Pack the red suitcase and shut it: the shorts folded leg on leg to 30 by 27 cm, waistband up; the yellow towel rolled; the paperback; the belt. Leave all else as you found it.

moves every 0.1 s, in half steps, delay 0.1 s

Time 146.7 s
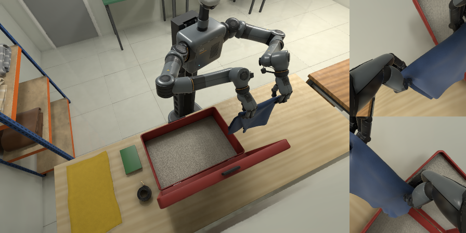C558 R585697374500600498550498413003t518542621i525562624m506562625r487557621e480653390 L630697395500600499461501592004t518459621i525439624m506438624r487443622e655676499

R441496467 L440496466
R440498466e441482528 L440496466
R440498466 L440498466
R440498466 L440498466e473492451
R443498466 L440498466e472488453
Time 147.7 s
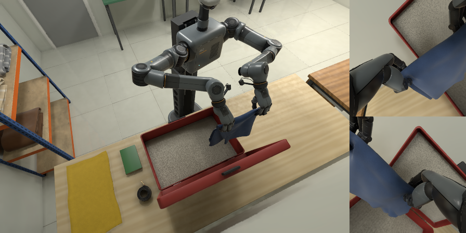C558 R555697355500600498550498413003t518542621i525562624m506562625r487557621e453647406 L599697377500600499461501592004t518459621i525439624m506438624r487443622e639673472

R449500466 L447498465
R450500465 L449502463
R450502462 L449504463
R450504462 L450502462e454484466
R452504461 L452502461
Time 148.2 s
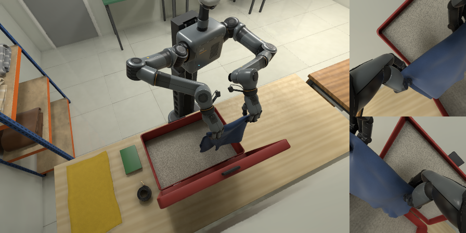C558 R541697345500600498550498413003t518542621i525562624m506562625r487557621e447645413 L585698367500600499461501592004t518459621i525439624m506438624r487443622e627671462

R454502461501500499500 L453502462
R461502468 L461502468
R472502477500500500500 L472502477
R486500488 L486500491
hold
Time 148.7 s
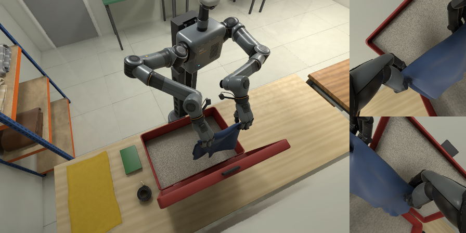C558 R531699336501600498550498413003t518542621i525562624m506562625r487557621e446645415 L575698358500600499461501592004t518459621i525439624m506438624r487443622e616669456

L503498503
hold
hold
hold
hold
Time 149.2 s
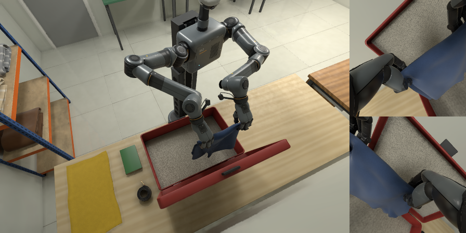C558 R531698336501600498550498413003t518542621i525562624m506562625r487557621e446645415 L575698359500600499461501592004t518459621i525439624m506438624r487443622e616669456

hold
L501498501
hold
hold
hold
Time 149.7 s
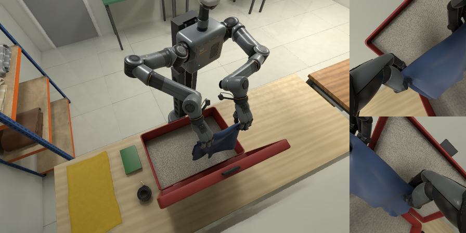C558 R531698336501600498550498413003t518542621i525562624m506562625r487557621e446645415 L575698358500600499461501592004t518459621i525439624m506438624r487443622e616669456

hold
hold
R501506501 L501506501
R501516501 L501516501
R501526501 L501526499
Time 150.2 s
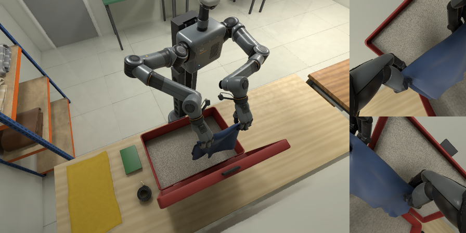C558 R531700336501600498550498413003t518542621i525562624m506562625r487557621e446645415 L575700359500600499461501592004t518459621i525439624m506438624r487443622e617670456

R503534500 L503534497
R504536499 L503536497
R504536499 L503536497
R503536497 L504536496
R504534496 L504536496
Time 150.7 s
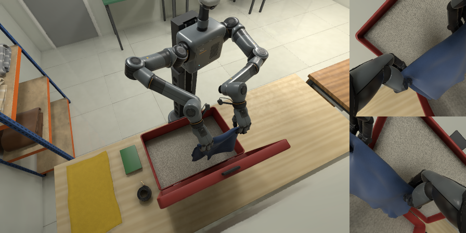C558 R532710336500600498550498413003t518542621i525562624m506562625r487557621e447647413 L576710357500600499461501592004t518459621i525439624m506438624r487443622e617675457

R504534493 L504536493
R505534490501500499500 L505534490e496506498
R505536487 L507534487
R506534486 L507532485
R506532483 L506534483
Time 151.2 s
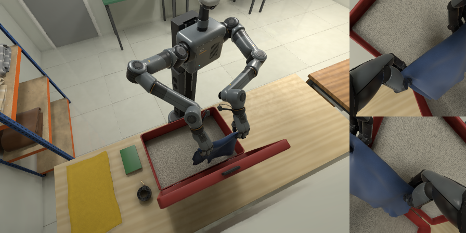C558 R533720333501600499550499413003t518542621i525562624m506562625r487557621e449651409 L578720354500600499461501592004t518459621i525439624m506438624r487443622e615678456

R507532485 L506534486
R506532486 L506534486
R505534487 L505534487
R502534493 L503534494
R501534499e510504490 L500534500
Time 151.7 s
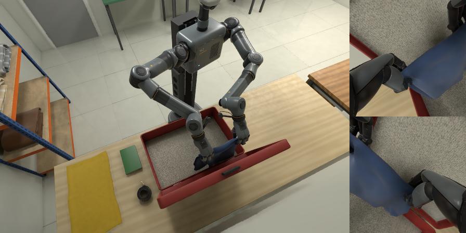C558 R534728329501600499550499413003t518542621i525562624m506562625r487557621e452655404 L579728351500600499461501592004t518459621i525439624m506438624r487443622e611682456

R498536507e507504493 L498536507
R497534511 L497536511
R493532515 L497530514
R494526517 L494526517
R492520521 L491520522
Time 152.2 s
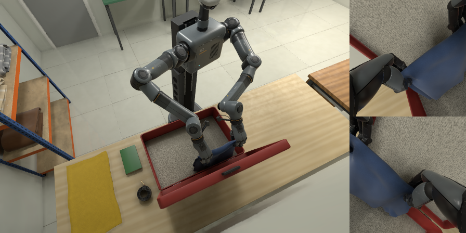C558 R533739332501600499550499413003t518542621i525562624m506562625r487557621e453656404 L578738353500600499461501592004t518459621i525439624m506438624r487443622e612686457

R489514527 L489516527
R486510532 L488512531
R486510538 L485512536e521506510
R485510539 L485512539
R485512539 L485510539
